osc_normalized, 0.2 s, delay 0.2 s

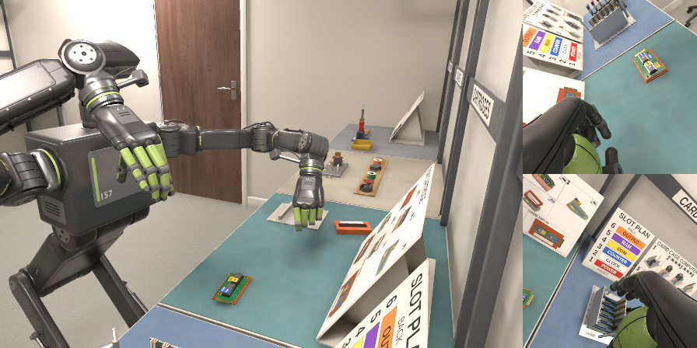R 401 -168 308, 0 0 -100, 100 0 0, 96, tips 15 -12 123, 21 106 124, 4 106 125, -13 107 122, -28 104 102. L 513 225 86, -1 1 -100, -37 93 1, 4, tips 17 -33 106, 18 -61 108, 6 -43 74, -10 -40 66, -21 -39 60. Base. Camera 908 -569 538, -52 79 -33, 84 55 1

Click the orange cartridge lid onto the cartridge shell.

[0.000, 0.000, 0.000, 0.000, 0.000, 0.000, -1.00, 0.000, 0.000, 0.000, 0.000, 0.000, 0.000, 0.000, 0.000, 0.000, 0.000, 0.000, 0.000, 0.000, 0.000, 0.000, 0.081, 0.289, -0.015, 0.013, -0.001, 0.061, 0.91, 0.000, 0.000, 0.000, 0.000, 0.000, 0.000, 0.000, 0.000, 0.000, 0.000, 0.000, 0.000, 0.000, 0.000, 0.000, 0.000, 0.000, 0.000]
